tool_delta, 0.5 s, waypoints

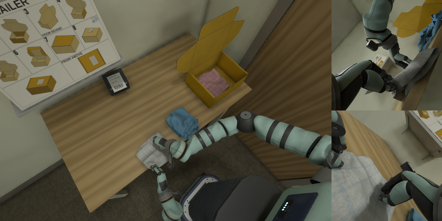R -12 881 218, -9 99 13, -81 -16 57, 7, tips 13 30 104, 17 49 105, 4 49 105. L -29 849 100, -52 48 70, 2 83 -55, 0, tips 14 -30 106, 22 -39 105, 3 -39 106. Base. Camera 897, 3 91 42, 100 -3 0

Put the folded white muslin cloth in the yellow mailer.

R500501503499500500501t500498501i500500500m500500500 L500462499494502500500t500480493i495509496m501505497 B500500500
